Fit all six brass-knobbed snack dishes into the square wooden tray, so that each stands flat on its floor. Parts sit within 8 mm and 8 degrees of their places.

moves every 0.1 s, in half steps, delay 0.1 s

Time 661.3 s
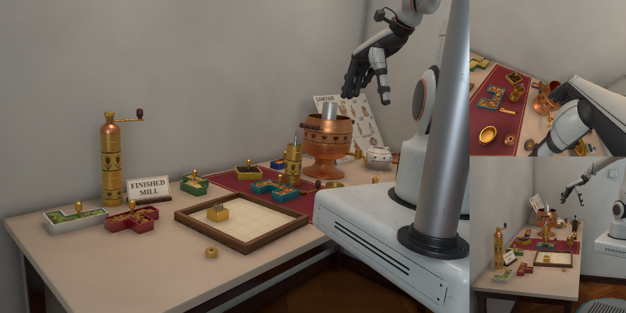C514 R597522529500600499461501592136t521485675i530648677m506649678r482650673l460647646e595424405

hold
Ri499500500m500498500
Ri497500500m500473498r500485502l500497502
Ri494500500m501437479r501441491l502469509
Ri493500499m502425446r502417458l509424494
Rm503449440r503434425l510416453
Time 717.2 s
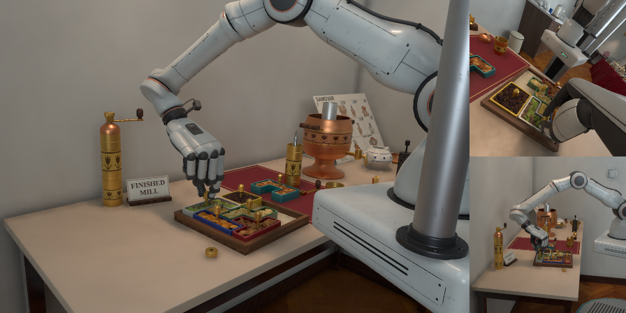C514 R487583485507600502575496434000t522552676i523583678m510564590r485561580l469557575e531468454

R503500500t501509497i501491497l500499501
Rt499500500i500499500r500500499l500500501
Rt500499500i500501500r500500499l500501500
R503496500t500499500i500501500r500499500l501501500
R503476500t501498500i500502500r500500501l501500500
R504452501t501498500i500502500r500501500
R519438514t500491500i499508500m500498504r500498503l501499503
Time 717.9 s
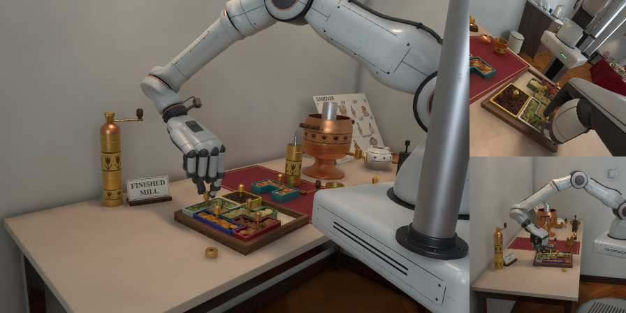C514 R487580485507600502575496434005t522549676i523586678m510564590r486560580l469557575e532467454

R539440532500498500500t500486500i499513500m500499505r500495505l501499505
R562458554499498502500t499488500m499499510r500498508
R581478573499498502500m499500507r500499506l501500504
R589494581499496502500r500499504
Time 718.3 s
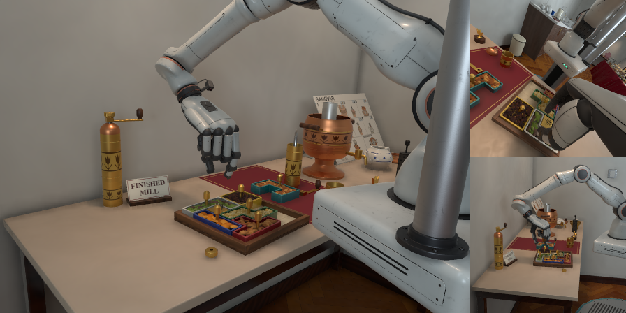C514 R497569494505600502576497435024t521535676i522599678m509562598r486557587l469556580e538459455

R589498581499496502500m500500503r500500503l501500502
R594498585499498502500m500500503r500500503l501500503
R592498581500498503500m500500503r500500503
R591500583502496501500m500500503r500500503
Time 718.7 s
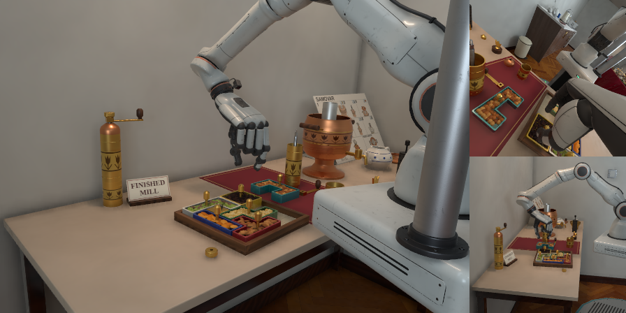C514 R517569512502600500577498437025t521534676i522600678m509562602r486557592l470556584e548456462

R589502581502496501500m500500503r500501502
R585512576502496501500
R579526569
R555546551500498500500
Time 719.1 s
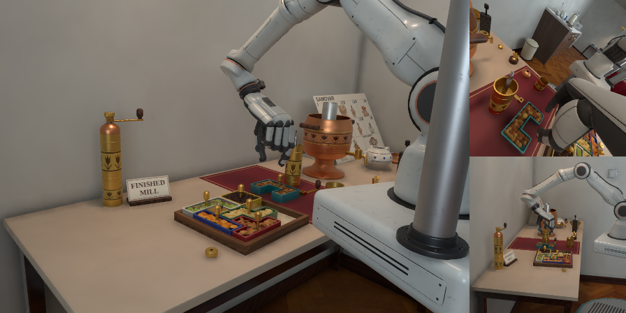C514 R535571530500600500579500439025t521534676i522600678m509562605r486557594l470556584e557456470

R526558525
R511556508
R502540501
R500518500
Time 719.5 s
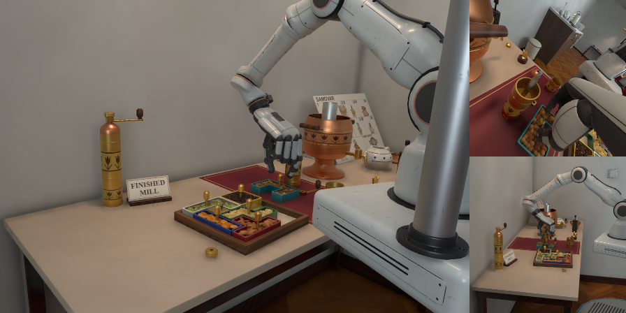C514 R541582535500600499579499439025t521534676i522600678m509562605r486557594l470556584e558463476

R501504498
hold
hold
R500502500t500502500i499496499
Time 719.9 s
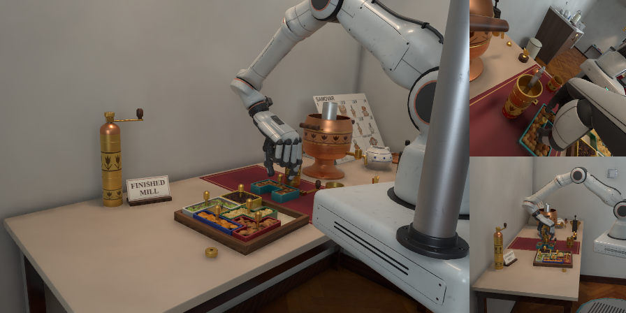C514 R541584535500600500579500439025t521534676i522600678m509562605r486557594l470556584e558464477

R500506500t500504500i499494499
Rt500504500
R501500498t500504500i500496500
Rt500503500i500497500
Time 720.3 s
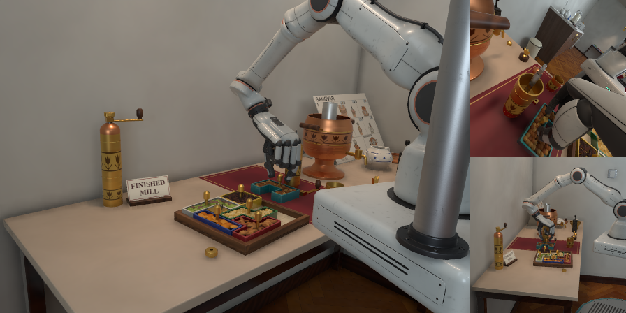C514 R541585535500600500579500439019t521538676i521595678m509562605r486557594l470556584e557465477

Rt500503500i500496500
Rt500504500i500496500
Rt500504500i500496500
Rt500504500i500496500
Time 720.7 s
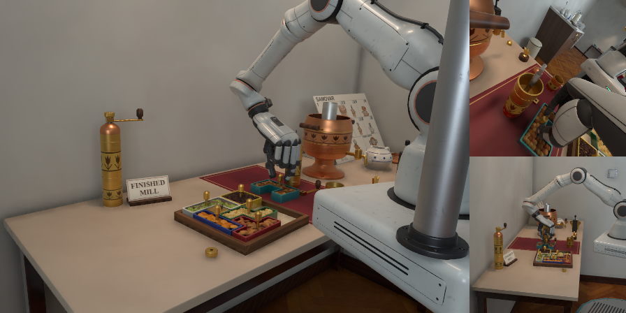C514 R541585535500600500580500439012t521542676i522590678m509562605r486557594l470556584e557465477

Rt500504500i500496500
Rt500504500i501496500
Rt500504500i501496500m499500500
Rt499504500i500496500m500500501
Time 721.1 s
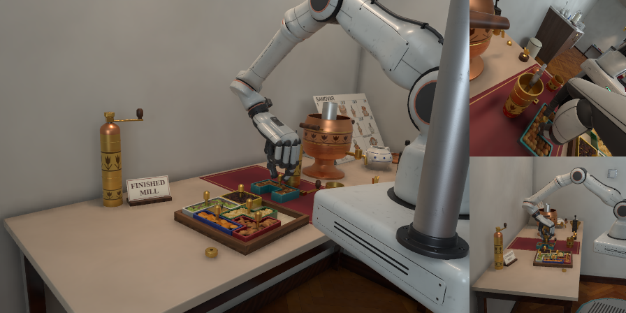C514 R541585535500600500580500439005t522547676i523586678m509562605r486557594l470556584e557465477

Rt499504500i499500500
Rt500504500
Rt501504498i501494498m500500499r500500499
Rt501511496i502486496m500499495r500500496l500500496
Rt502517494i504480493l501500496
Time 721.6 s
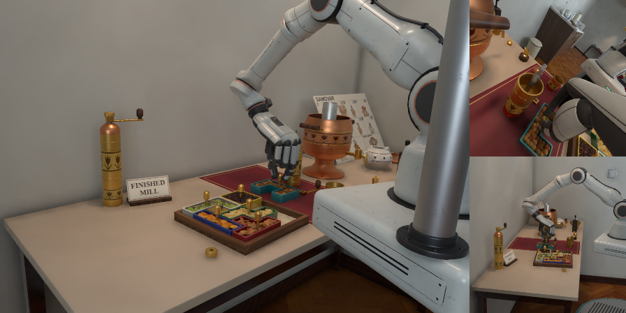C514 R541585535500600500580500439001t521551676i522584678m509562605r486557593l470556584e557465477

Ri503482494m500500495r500500496l501501496
Rm500500495r500500496l501501496
R500496500m500500496r500500496
R500492500m500500496r500501496l500501497
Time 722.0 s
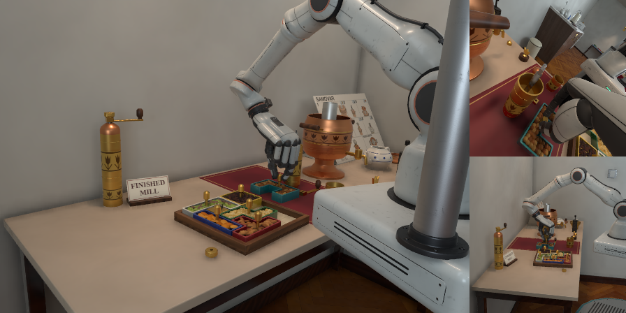C514 R541585535500600500579500439000t522551676i523582678m509562598r486557587l470557578e557465477

R501476498i503484494m500500496r500501496l500501497
R502456497
R500428487m500500496r499501496l500501497
R498408473
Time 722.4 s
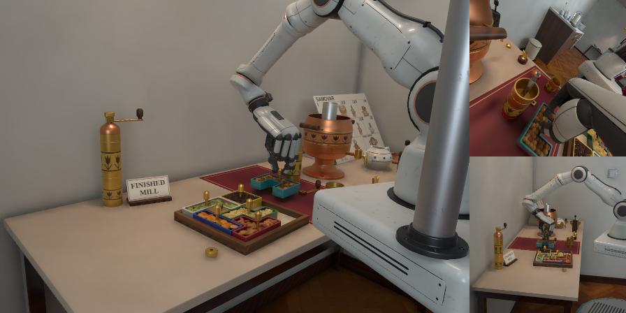C514 R541579535500600500580500439000t522550676i523582678m509562594r486558583l470558575e558462476

R493412442500498500500t502518494m500501496r499502498l500501498
R490430410500496500500
R487456388498496499500m500502498r500502499
R485480384498496499500
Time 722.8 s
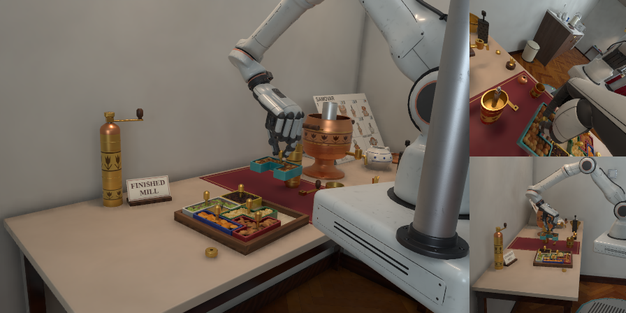C514 R538562520499600501581502441000t521551676i523582678m509563590r486560580l469559573e562448464

R484496378498496499500
R484502378498496499500
R488522396
R490544420496498499500
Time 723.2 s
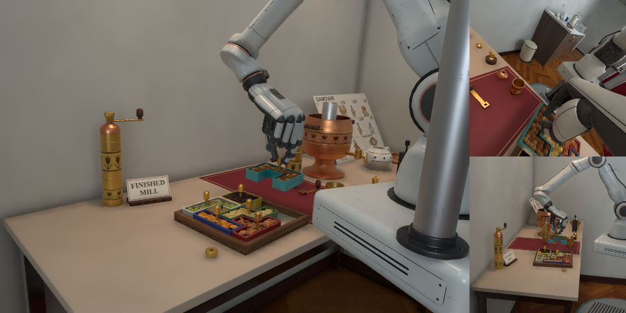C514 R535562494500600502583502444001t521551676i523582678m509564589r486560580l469559572e564438448

R495554449
R498548479
R502528497
R503508500
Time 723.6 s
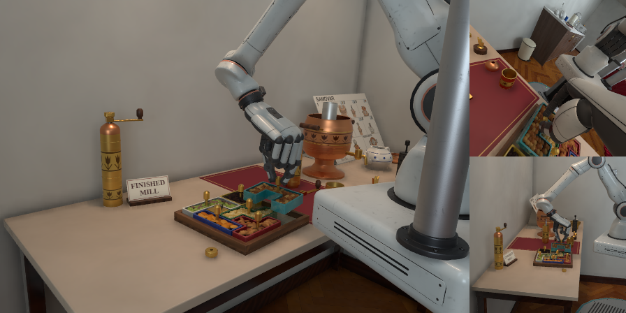C514 R534572486501600501583500445001t521551676i523582678m509564589r486560580l469559572e560439447

hold
hold
Rr500501499l501499502
hold
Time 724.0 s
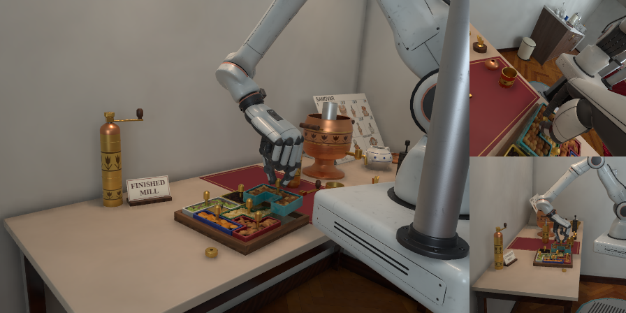C514 R534573485500600500583500445001t521551676i523582678m509564589r486560580l469559572e560439448

Rl501499502
Rl501499501
hold
Rl501499501
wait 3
R504500501495504504500
R504504501488508506500
